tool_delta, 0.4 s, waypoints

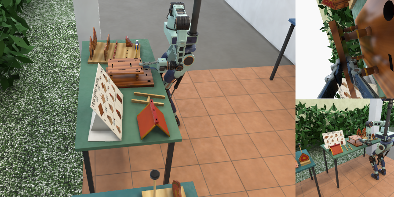R -5 1056 1682, -99 -3 -12, -3 100 0, 13. Base. Camera 1903, 2 63 78, 100 -4 0

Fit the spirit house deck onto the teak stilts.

R500509500500500500487 B500500500
